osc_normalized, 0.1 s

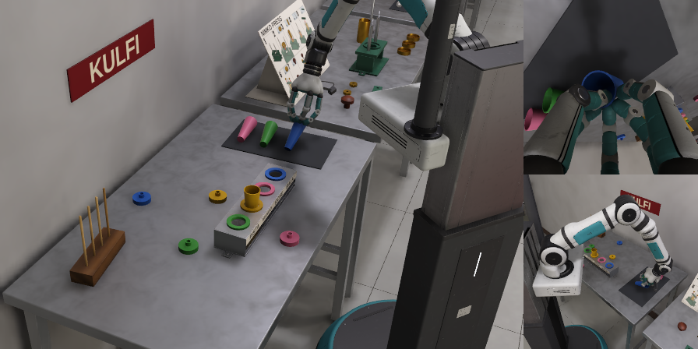R 545 163 91, -27 37 -89, -51 73 46, 3, tips 0 -11 145, 20 -4 146, 6 6 144, -7 6 143, -21 -4 146. Base. Camera -1091 1148 1123, 74 -39 -55, -44 -90 4

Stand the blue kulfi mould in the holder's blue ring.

[-0.090, 0.083, 0.083, -0.056, -0.045, -0.003, 1.00, 0.000, 0.007, -0.003, -0.007, 0.003, -0.002, 0.000, 0.000, 0.000, 0.006, -0.012, -0.010, 0.000, 0.000, 0.000, 0.000, 0.000, 0.000]
